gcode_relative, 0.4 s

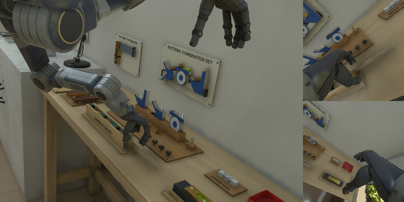R 411 -322 442, 0 0 -100, 100 0 0, 96, tips 15 -12 123, 21 106 124, 4 106 125, -13 107 122, -28 104 102. L 433 -24 28, 0 0 -100, -100 0 0, 46, tips 15 -16 124, 24 -77 125, 6 -77 125, -10 -40 66, -22 -39 59. Base. Camera -96 -798 534, 56 75 -34, 82 -56 12

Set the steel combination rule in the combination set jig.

T2 G91 G1 X-0.4 Y-0.1 Z-2.1 A0.0 B0.0 C0.0 S31.1
T2 M100 (thumb) 0.1 -3.5 0.1
T2 M100 (index) 0.0 4.9 0.0
T2 M100 (middle) 0.0 3.7 0.0
